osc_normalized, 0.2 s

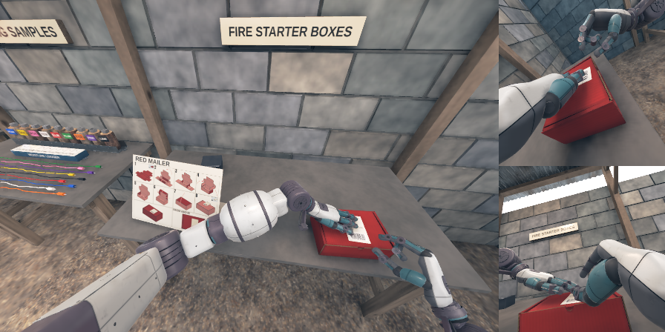R 506 -403 912, 72 62 -29, 59 -33 74, 14, tips 23 34 153, 23 82 155, 9 54 93. L 601 -259 828, 4 -17 -98, -16 97 -17, 32, tips 73 -128 92, 38 -173 124, 8 -188 127. Base. Camera 197 10 1458, 78 7 -62, 10 -100 0

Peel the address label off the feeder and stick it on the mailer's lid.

[-0.087, -0.003, 0.035, -0.003, 0.012, -0.002, 0.77, 0.000, 0.000, 0.000, 0.000, 0.000, 0.000, 0.000, 0.000, 0.000, 0.000, 0.000, 0.000, 0.000, 0.000, 0.000, 0.71, 0.000, 0.000, 0.000, -0.001, -0.017, -0.015, -0.008, -0.008, -0.001, 0.000, 0.000, 0.000]
